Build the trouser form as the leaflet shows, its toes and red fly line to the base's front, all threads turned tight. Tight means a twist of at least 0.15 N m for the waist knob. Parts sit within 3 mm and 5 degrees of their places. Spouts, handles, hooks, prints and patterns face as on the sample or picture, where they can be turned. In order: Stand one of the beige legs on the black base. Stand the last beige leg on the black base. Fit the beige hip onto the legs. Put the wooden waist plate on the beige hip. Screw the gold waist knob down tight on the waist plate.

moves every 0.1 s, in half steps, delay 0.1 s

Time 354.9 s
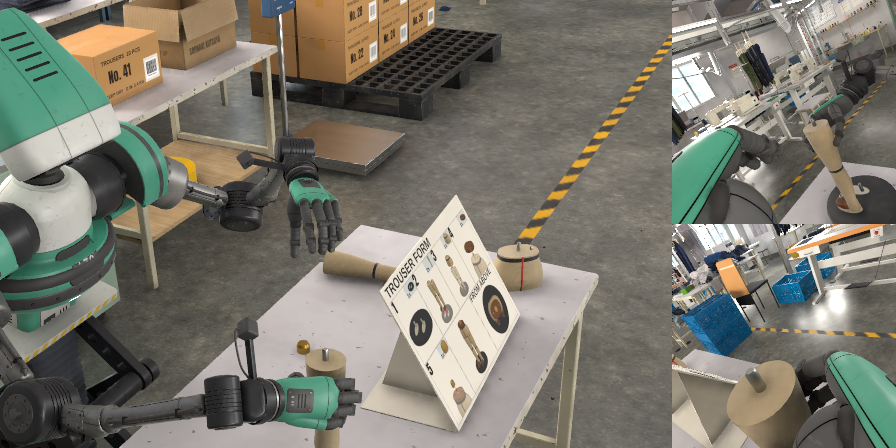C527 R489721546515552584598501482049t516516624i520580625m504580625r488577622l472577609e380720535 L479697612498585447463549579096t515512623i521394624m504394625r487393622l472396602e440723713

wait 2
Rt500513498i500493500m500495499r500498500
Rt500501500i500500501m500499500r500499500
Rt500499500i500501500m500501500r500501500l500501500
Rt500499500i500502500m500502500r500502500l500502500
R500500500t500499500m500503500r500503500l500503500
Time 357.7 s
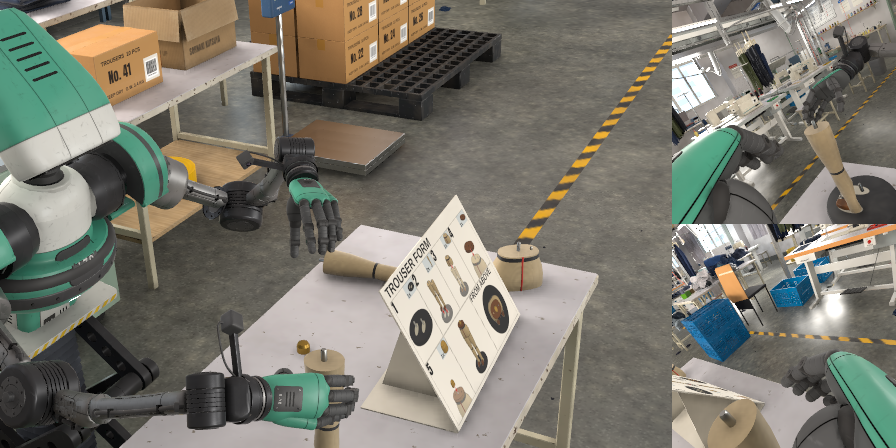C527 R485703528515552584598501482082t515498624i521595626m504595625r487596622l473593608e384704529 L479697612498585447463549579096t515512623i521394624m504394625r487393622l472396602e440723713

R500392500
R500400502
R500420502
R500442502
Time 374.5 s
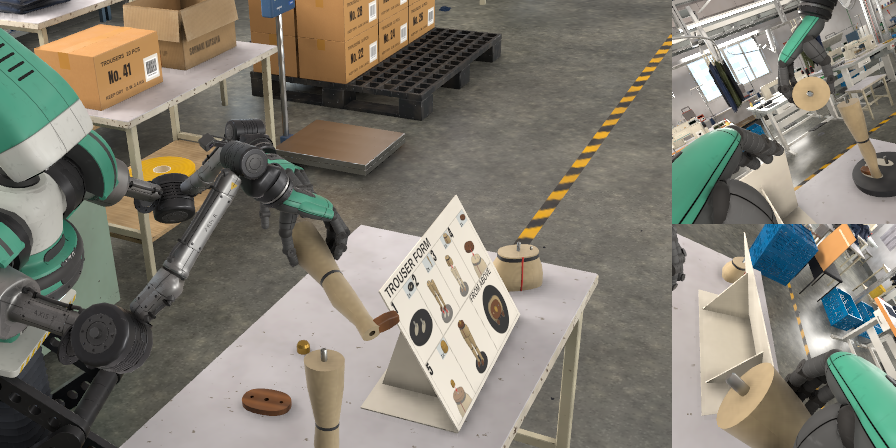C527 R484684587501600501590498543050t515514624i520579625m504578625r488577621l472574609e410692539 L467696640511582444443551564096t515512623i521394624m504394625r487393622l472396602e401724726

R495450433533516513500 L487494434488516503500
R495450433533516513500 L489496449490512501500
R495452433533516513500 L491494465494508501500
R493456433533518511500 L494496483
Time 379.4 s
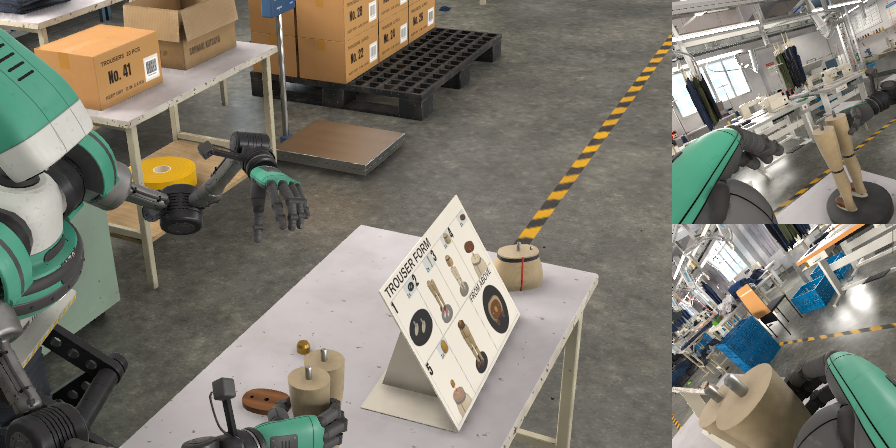C527 R483720532515526595599503484050t514513624i520579625m504578625r487577621l472575609e382731531 L464695628503578438448555566096t515512623i521394624m504394625r487393622l472396602e406726719

R498510500
R500510500t503527495
hold
hold
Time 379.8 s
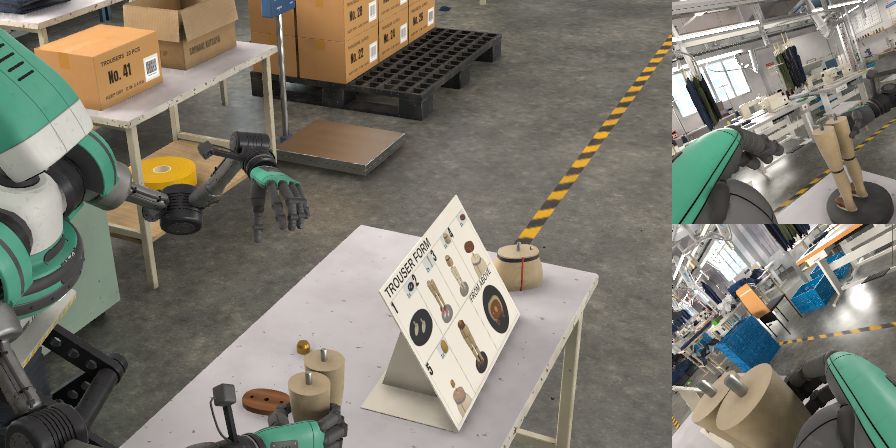C527 R483722532515526595599503484050t515513624i520579625m504578625r487577621l472575609e382732532 L464695628503578438448555566096t515512623i521394624m504394625r487393622l472396602e406726719

R498498500
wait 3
Rt501514498i500493499m500496499r500498500
Rt500499500i500499500m500499500r500499500
Ri500501500m500501500r500501500l500501500
Rt500499500i500502500m500502500r500502500l500502500
Rt500499500i500503500m500503500r500503500l500503500
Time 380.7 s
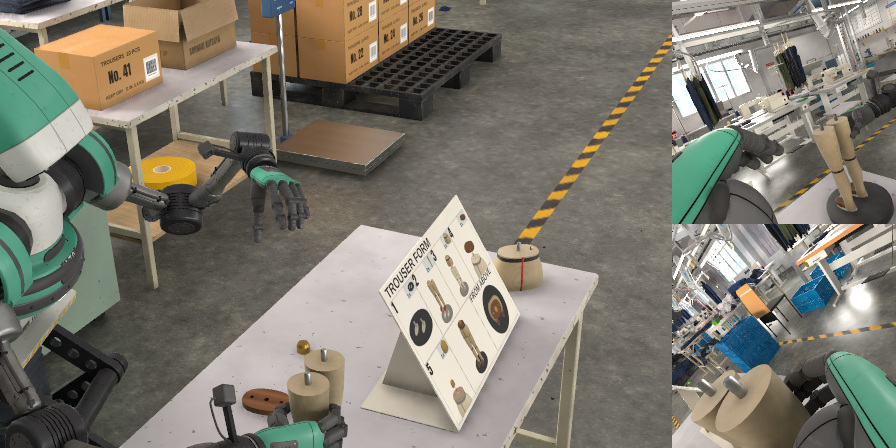C527 R483722532515526595599503484055t514511624i521581625m504580625r487578621l472576609e382732531 L464695628503578438448555566096t515512623i521394624m504394625r487393622l472396602e406726719

Rt501498500i500503500m500503500r500503500l500504500
Rt501493500i500508500m500508500r500509500l500512500
Rm500508500r500510500l500513499
hold
Rt500499500
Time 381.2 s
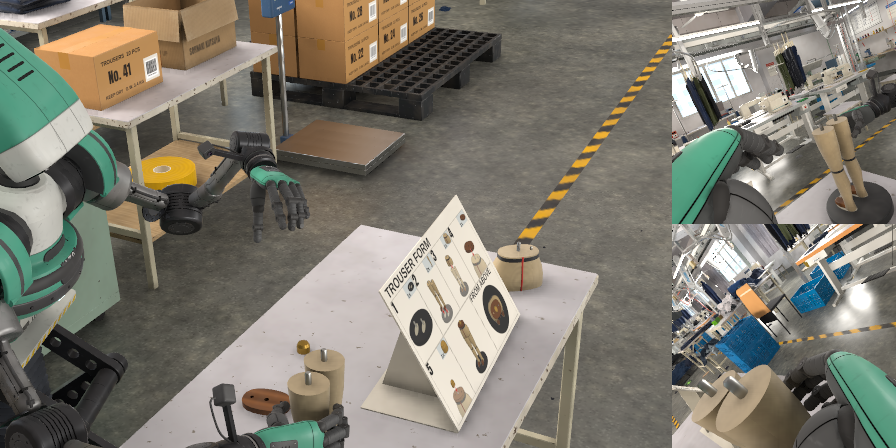C527 R483722532515526595599503484069t515505624i521589625m504588625r487588622l472589609e382732531 L464695628503578438448555566096t515512623i521394624m504394625r487393622l472396602e406726719

hold
hold
hold
hold
hold
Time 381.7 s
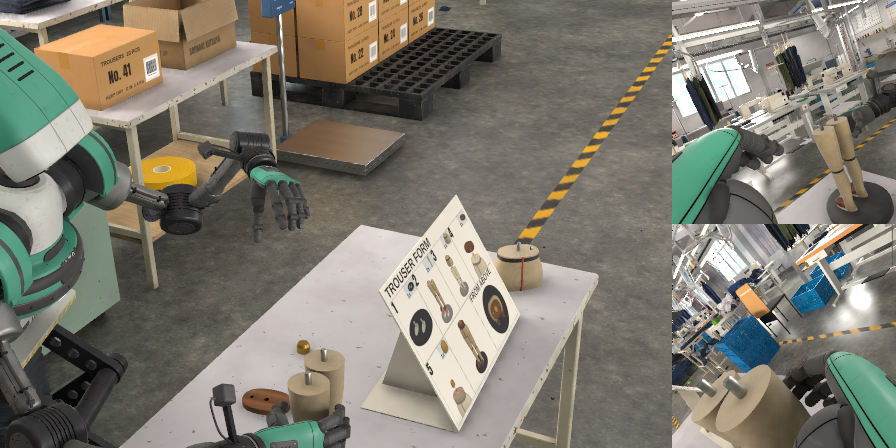C527 R483722532515526595599503484070t515504624i521589625m504589625r487590621l472590608e382732531 L464695628503578438448555566096t515512623i521394624m504394625r487393622l472396602e406726719

hold
hold
hold
hold
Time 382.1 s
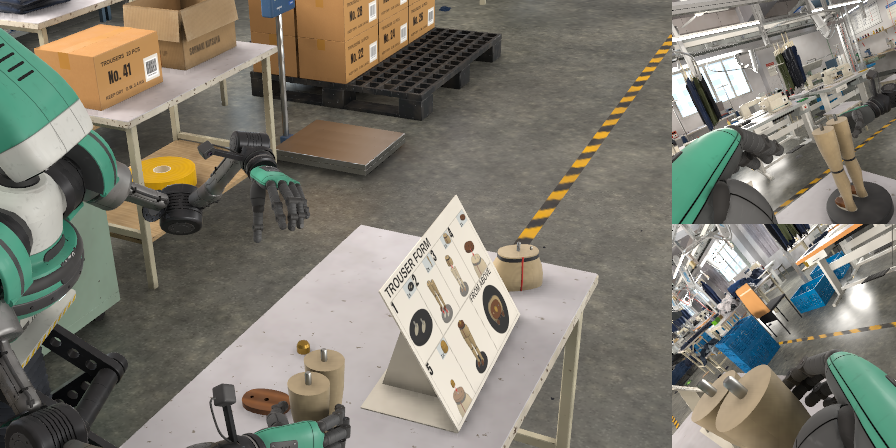C527 R483722532515526595599503484070t515504624i521589625m504589625r487590621l472590608e382732531 L464695628503578438448555566096t515512623i521394624m504394625r487393622l472396602e406726719

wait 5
R496492481t500495500i500505500m500505500r501505500l500504499
R492484459t500494500i500506500m500506500r501506500l500505498
R489474431
R487466414r500502500
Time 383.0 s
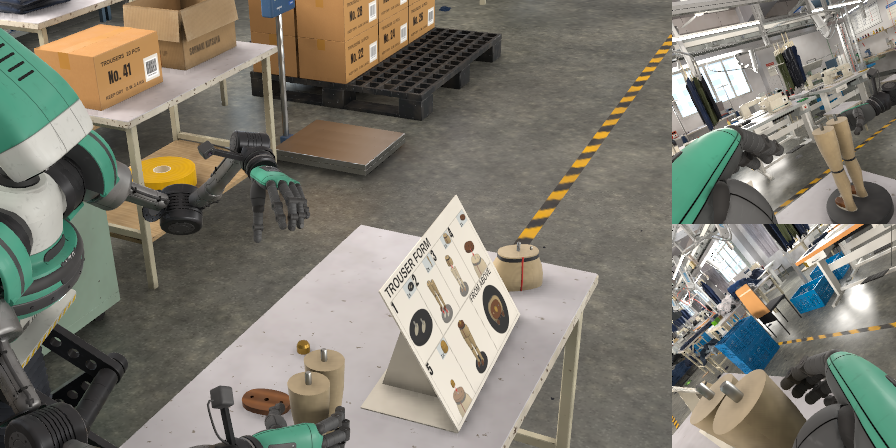C527 R482720527515526595599503484080t515499624i521594625m504594625r488594622l472594607e383728528 L464695628503578438448555566096t515512623i521394624m504394625r487393622l472396602e406726719

R488444418l501500500
R490424437
R493406467
R497396490
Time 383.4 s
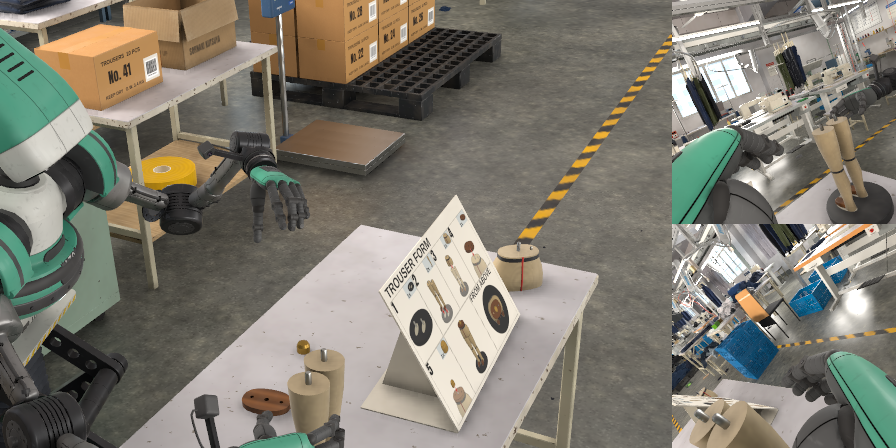C527 R480707511515526595599503484082t515498624i521595625m504595625r488595622l473595607e387716521 L464695628503578438448555566096t515512623i521394624m504394625r487393622l472396602e406726719

R500394500
R500400500
R500420500
R500444500
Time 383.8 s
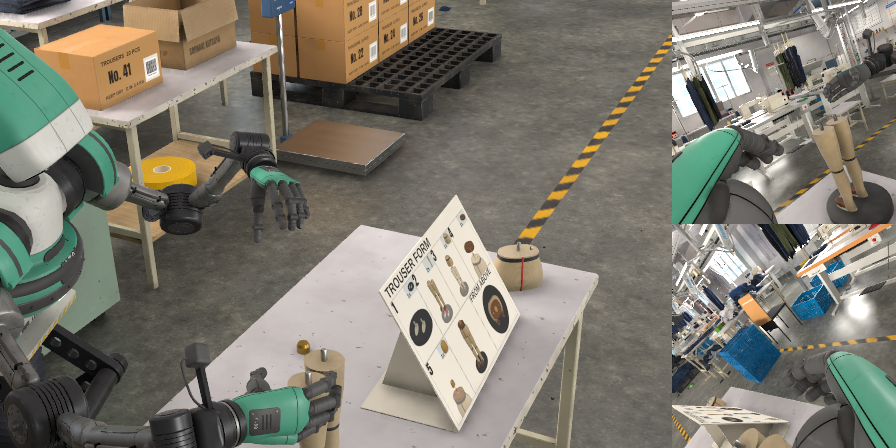C527 R480687511515526595599503484082t515498624i521595625m504595625r488595622l473595607e390707519 L464695628503578438448555566096t515512623i521394624m504394625r487393622l472396602e406726719

R500472500
R500490502
hold
hold
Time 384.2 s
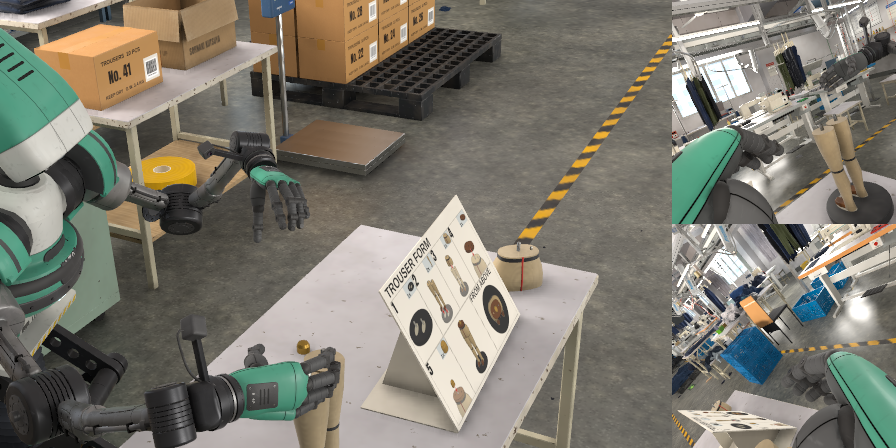C527 R480682511515526595599503483082t515498624i521595625m504595625r488595622l473595607e391705519 L464695628503578438448555566096t515512623i521394624m504394625r487393622l472396602e406726719

hold
B501503500
R498500500500498500500 B502508500
B504514500
B506520500
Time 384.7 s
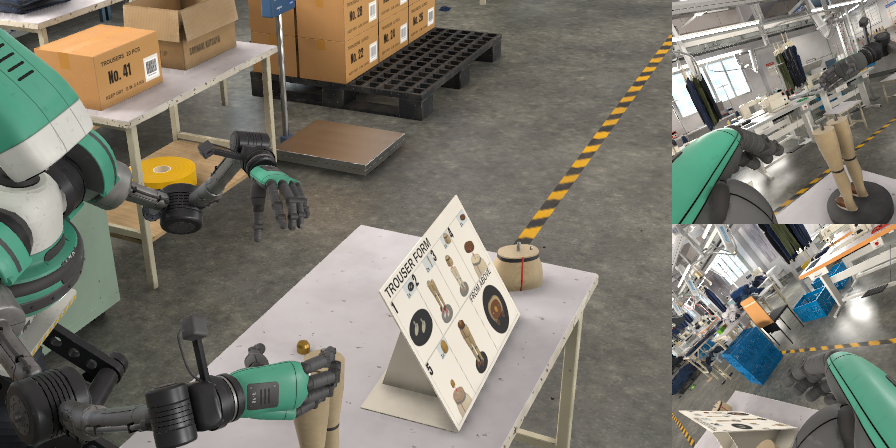C527 R480682512514526596599503484082t515498624i521595625m504595625r488595622l473595607e392705521 L464695629504578438448554566096t515512623i521394624m504394625r487393622l472396602e407726722

B509526501
B510532501
B512537501
B513542500
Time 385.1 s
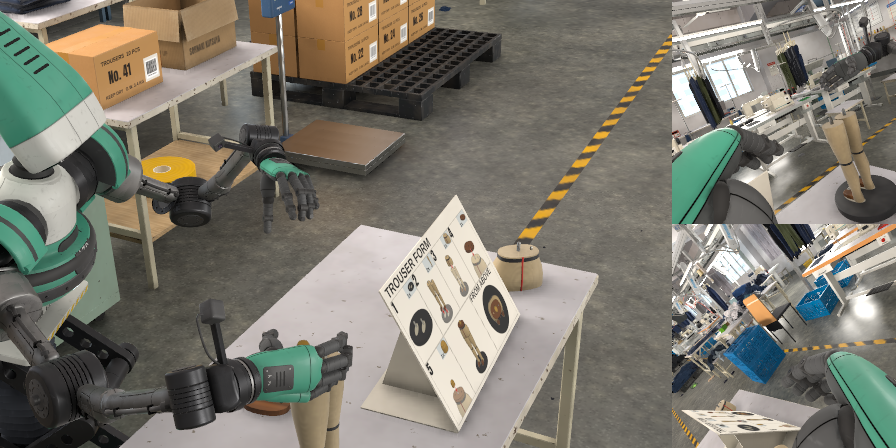C527 R486682524514526596599503485082t515498624i521595625m504595625r488595622l473595607e398705533 L470695640504578438448554566096t515512623i521394624m504394625r487393622l472396602e413726734

B515546501
B516551501
B517555501
B518560501
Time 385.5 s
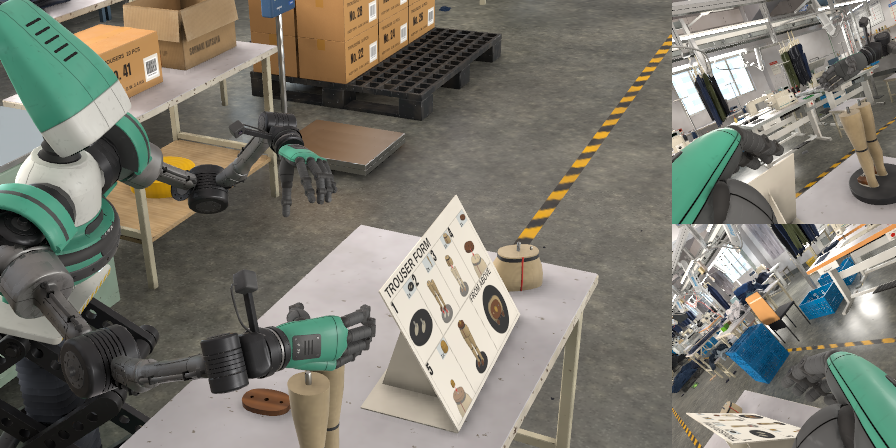C527 R495682542514526596599503485082t515498624i521595625m504595625r488595622l473595607e408705553 L479695659504578438448554566096t515512623i521394624m504394625r487393622l472396602e422726753

B519563502
B521566502
B522568501
B522571501
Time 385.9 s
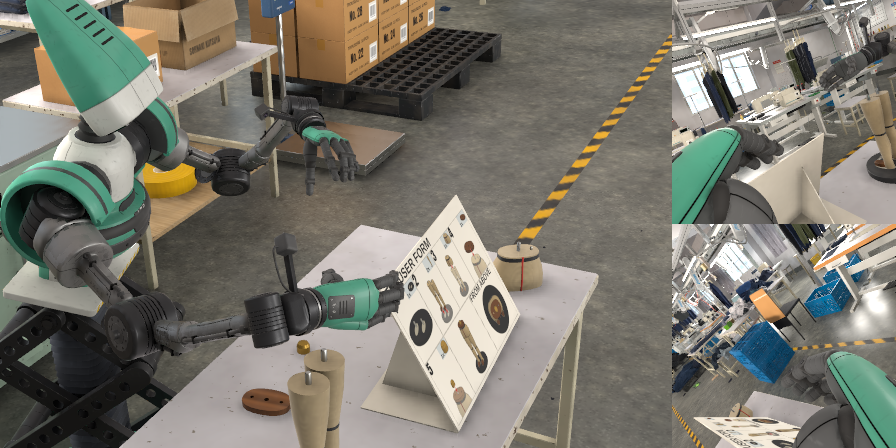C527 R507682568514526596599503485082t515498624i521595625m504595625r488595622l473595607e420705578 L490695685504578438448555566096t515512623i521394624m504394625r487393622l472396602e433726779

B522573501
B523574502
B524574502
B523574502
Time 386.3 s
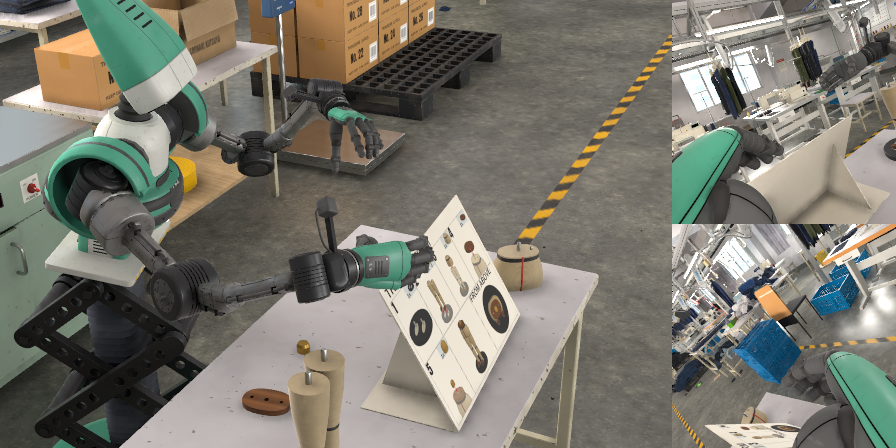C527 R521682597513526596599503486082t515498624i521595625m504595625r488595622l473595607e434705607 L503695714504578438448555565096t515512623i521394624m504394625r487393622l472396602e446726808

B523574501
B523574501
B523573501
B522571501
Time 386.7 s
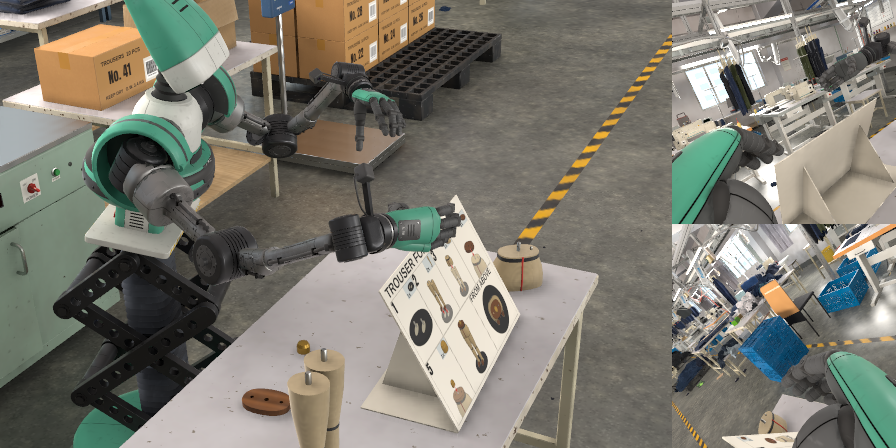C527 R535682627513526596599503486082t515498624i521595625m504595625r488595622l473595607e448705636 L517695743504578438447555565096t515512623i521394624m504394625r487393622l472396602e459726837

B521569501
B521566502
B520563502
B519559501
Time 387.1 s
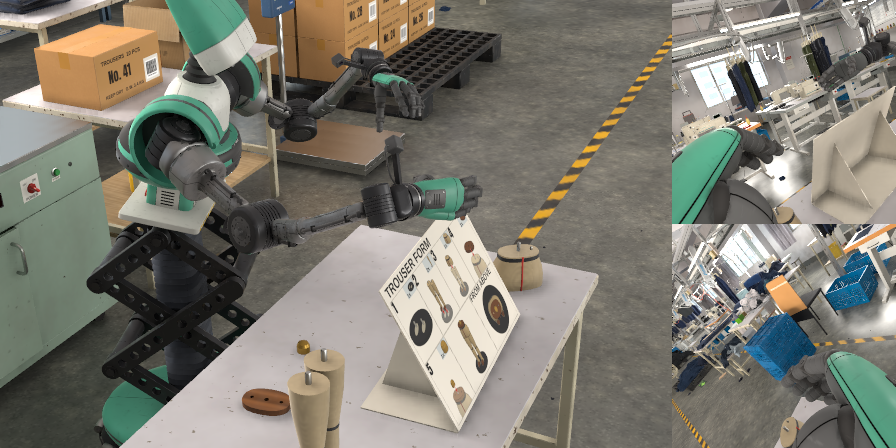C527 R548682654512526596599503486082t515498624i521595625m504595625r488595622l473595607e460705663 L529695771505578438447555565096t515512623i521394624m504394625r487393622l472396602e471726863

R500500498 B517556501
B516551501
B514547501
B513542501
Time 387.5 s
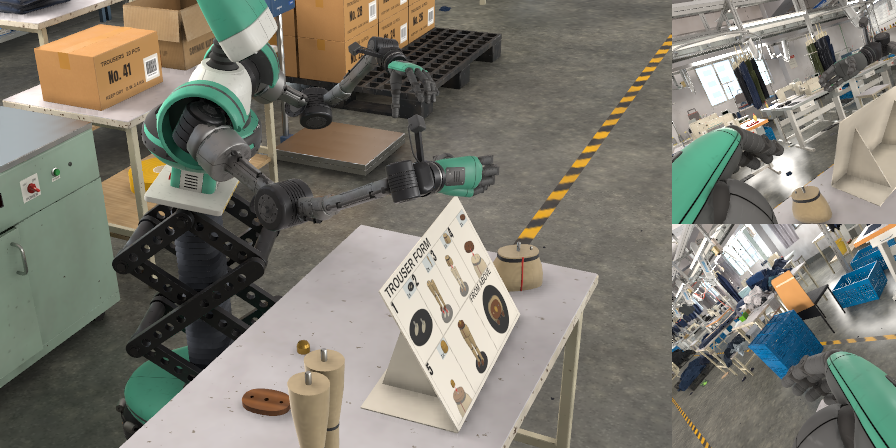C527 R558682676512526596599503487082t515498624i521595625m504595625r488595622l473595607e470705684 L539695793505578438447555565096t515512623i521394624m504394625r487393622l472396602e480726884

B512537501
B510531501
B508526500
B506520500
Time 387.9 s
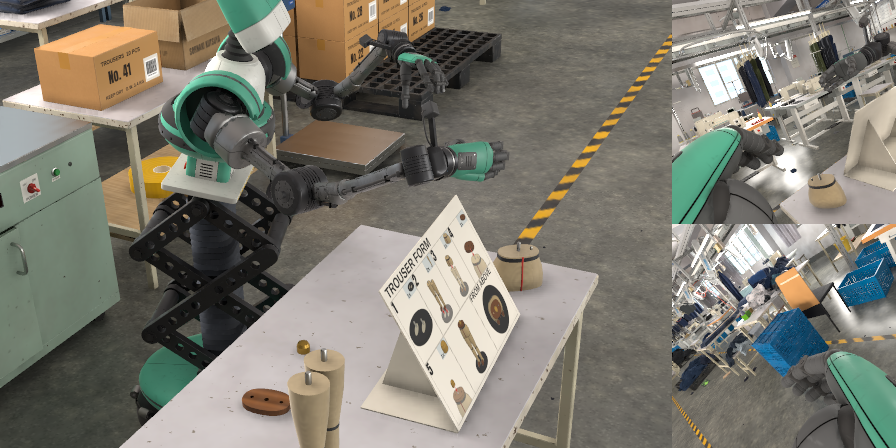C527 R565682691512526596599503487082t515498624i521595625m504595625r488595622l473595607e476705697 L545695807505578438447555564096t515512623i521394624m504394625r487393622l472396602e485726897

B505514500
B503508500
hold
hold
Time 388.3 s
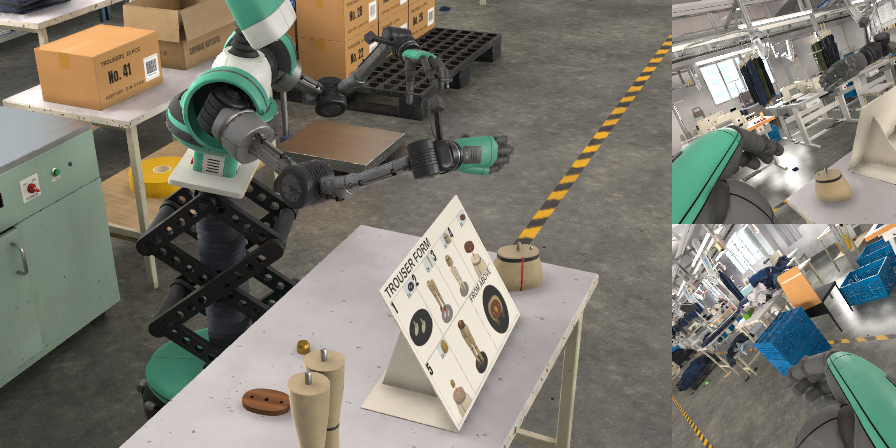C527 R567682695512526596599503487082t515498624i521595625m504595625r488595622l473595607e478705701 L548695812505578438447555565096t515512623i521394624m504394625r487393622l472396602e487726901

hold
hold
hold
R502504504496506502500t500499500i500501500m500501500r500501500l500501500
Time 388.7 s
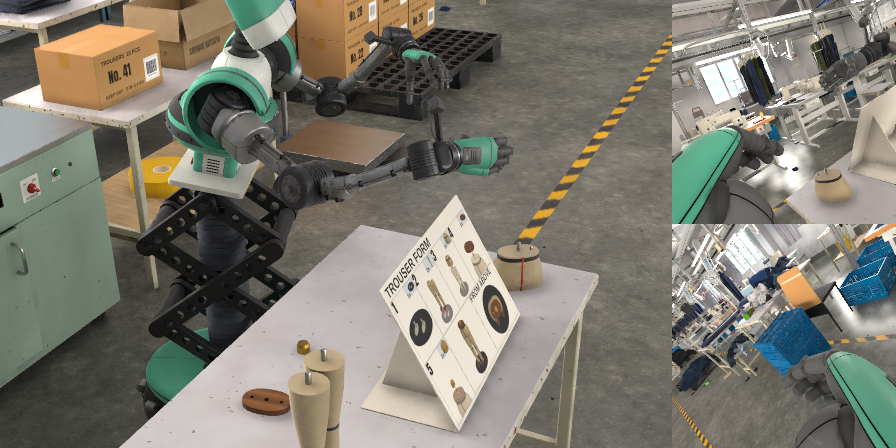C527 R566682695512526596599503487082t515498624i521595625m504595625r488595622l473595607e478705700 L547695811505578438447555565096t515512623i521394624m504394625r487393622l472396602e487726901

R503510506492514503500
R505518511486522503500r500501500l500501500
R506520517482528502500l499501499
R508524521479532504500
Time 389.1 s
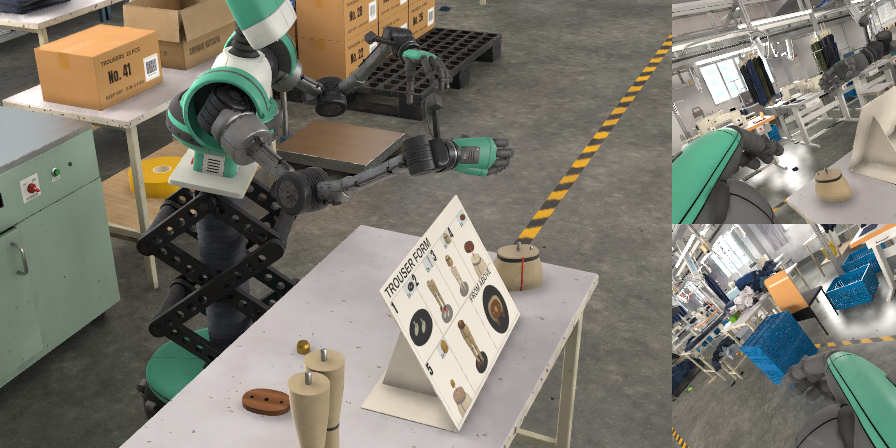C527 R568685696522533592597504475084t515497624i521596625m504596625r488596622l473596607e473713701 L547695811505578438447555565096t515512623i521394624m504394625r487393622l472396602e487726901

R510524521481534504500
R510524519481532504500
R510524519479532504500
R510524521479532506500
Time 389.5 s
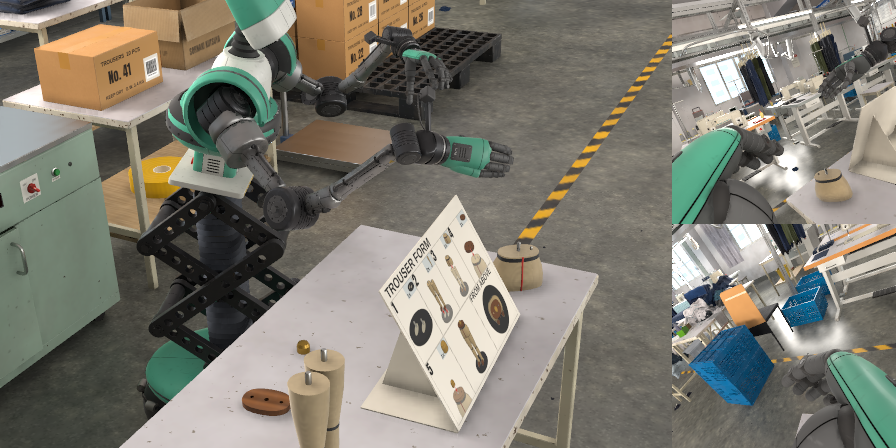C527 R571690700541546579588501453084t515497624i521596625m504596625r488596622l473594607e467721701 L547695811505578438447555565096t515512623i521394624m504394625r487393622l472396602e487726901

R512526523479534506500
R512526521479534506500
R512526521481532508500
R512526521483532510500
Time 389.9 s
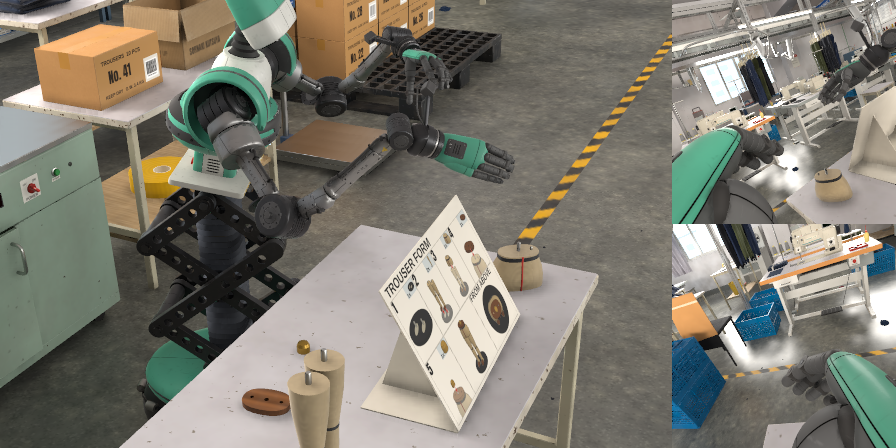C527 R574696703556559559575496433084t515497624i521596625m504596625r488596622l473594608e463724701 L547695811505578438447555565096t515512623i521394624m504394625r487393622l472396602e487726901

R514528523483532512500
R514526522482534514500
R516526522484534515500
R516526522484534515500
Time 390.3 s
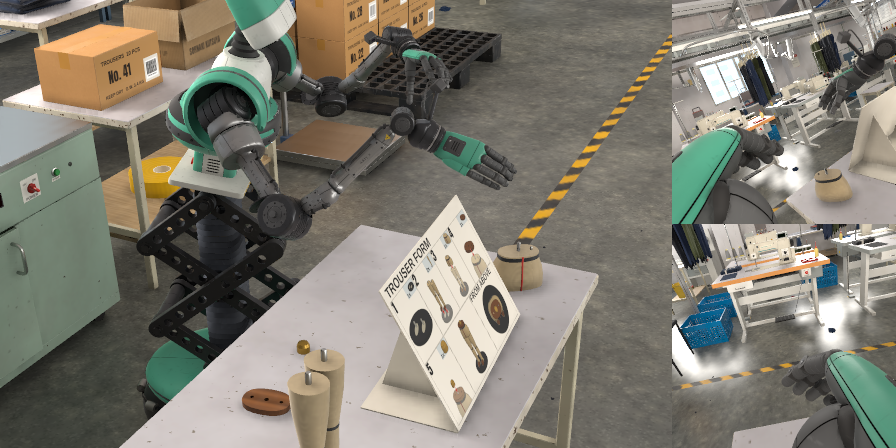C527 R577702707561570537557493418084t515497624i521596625m504596625r488596622l473594608e467724704 L547695811505578438447555565096t515512623i521394624m504394625r487393622l472396602e487726901

R516528522484532515500
R516532522484532515500
R516542522484532517500
R516554522486534517500
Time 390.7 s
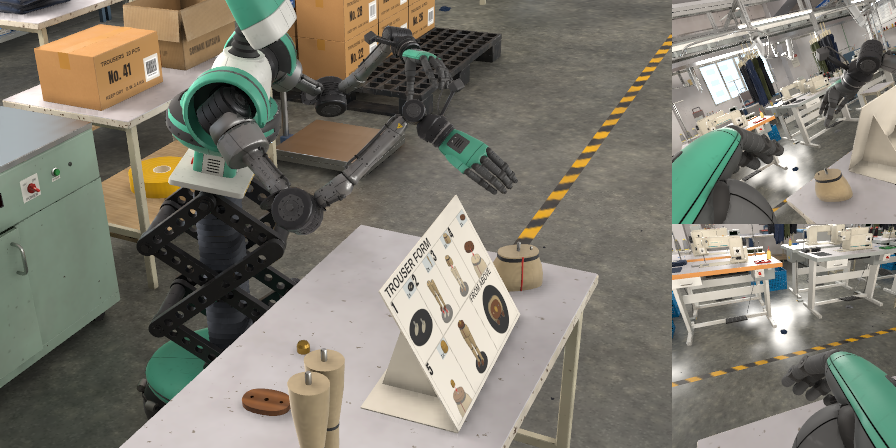C527 R580709710560579515538488408084t515497624i521596625m504596625r488597622l473594608e474724710 L547695811505578438447555565096t515512623i521394624m504394625r487393622l472396602e487726901

R516566522488534517500
R518576522488534519500
R518584520490532519500
R521592514493524513500
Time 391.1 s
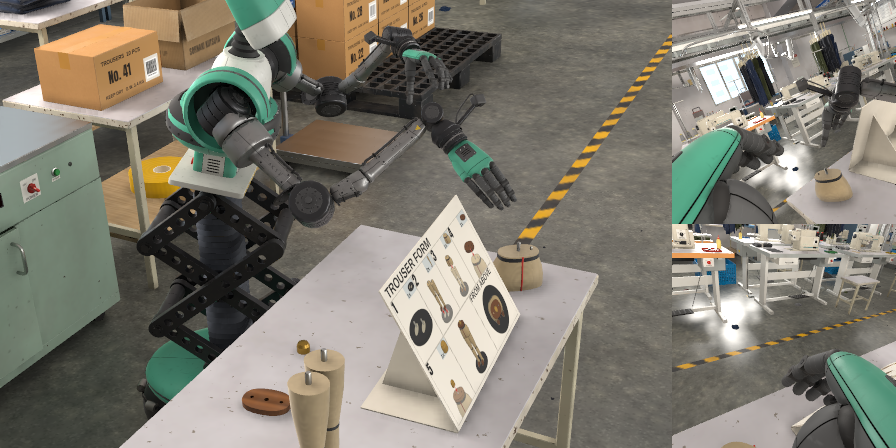C527 R583723714550586494517483403084t515497624i521596625m504596625r488597622l473594608e482724720 L547695811505578438447555565096t515512623i521394624m504394625r487393622l472396602e487726901

R523594506495516510500e513506531
R520578500e506504519
R514552497
R506526499
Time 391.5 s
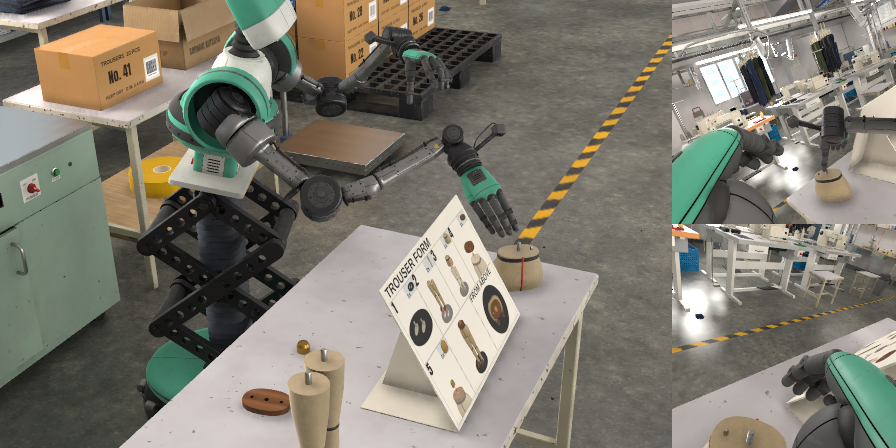C527 R587740715544589486508481402084t515497624i521596625m504596625r488597622l473594608e484725725 L547695811505578438447555565096t515512623i521394624m504394625r487393622l472396602e487726901

R500510500
hold
hold
R500498498
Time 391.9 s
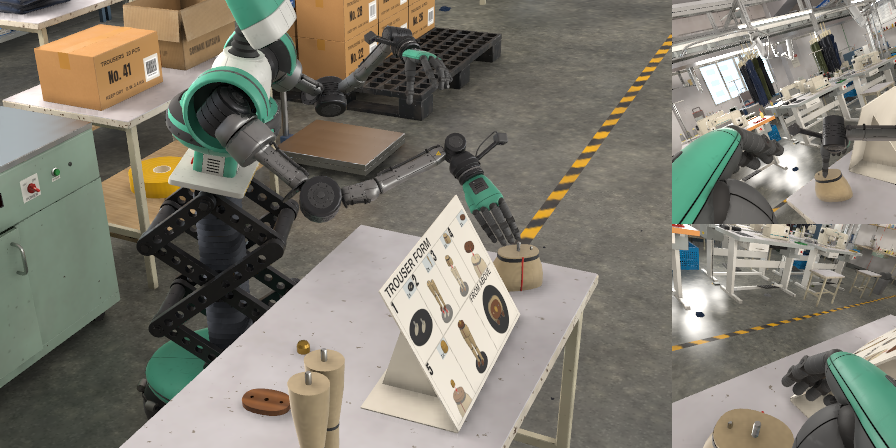C527 R587743714544589486508481402084t515497624i521596625m504596625r488597622l473594608e483725725 L547695811505578438447555565096t515512623i521394624m504394625r487393622l472396602e487726901

hold
R506508501500502500500t500502500i500499500r500497500l500501500
R516526506t500507501i500496501m500498500
R521548506500502500500t500502500i500497500r500498500
R524564500t500504500i500497500
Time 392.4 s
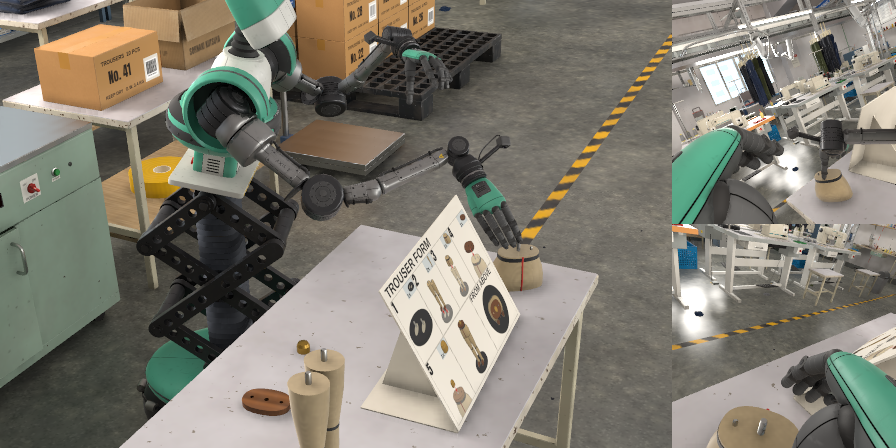C527 R590748715544589486507481402077t515501625i521593626m504595625r488594622l473594607e485725728 L547695811505578438447555565096t515512623i521394624m504394625r487393622l472396602e487726901

R521564496t500510500i500495500m500497500l500501500
R515548495t500499500i500501500m500499500
R508528499
R502512500
